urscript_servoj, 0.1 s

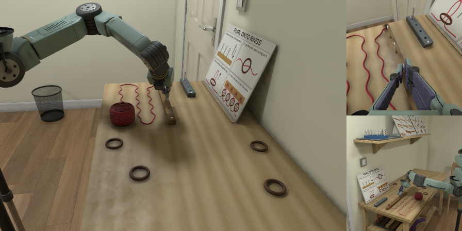R joints -20 108 97 108 107 104 -127, 743 -161 65, 49 44 -75, 67 -74 0, 5. Torso joints 586. Base. Camera 221 -908 462, 53 70 -49, 81 -59 4
servoj([-0.3413, 1.8921, 1.6886, 1.8824, 1.8654, 1.8150, -2.2147])
rq_move(245)
set_torso([0.586])
set_base([0.000, 0.000, 0.0000])

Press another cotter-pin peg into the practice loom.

servoj([-0.3410, 1.8881, 1.6927, 1.8838, 1.8693, 1.8123, -2.2181])
rq_move(255)
